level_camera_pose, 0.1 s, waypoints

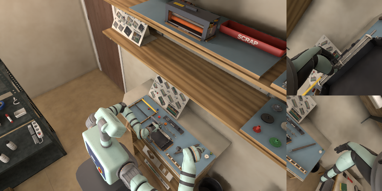R 276 1032 445, -1 100 0, 78 0 63, 81, tips 13 -10 103, 18 89 104, 3 90 105. L 100 1344 823, 43 84 34, -65 55 -53, 7, tips 13 -30 103, 17 -48 104, 4 -50 105. Base. Camera 1418, -2 74 67, 100 3 0
R569758361499600500578500563081t500500500i500500500m500500500 L525836456543584534435555447007t500500500i500500500m500500500 B500500500

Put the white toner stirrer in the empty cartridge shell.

R569758361500600500578500563081 L524839456542584534435554447000t502488495i499507498m500506497 B500499500
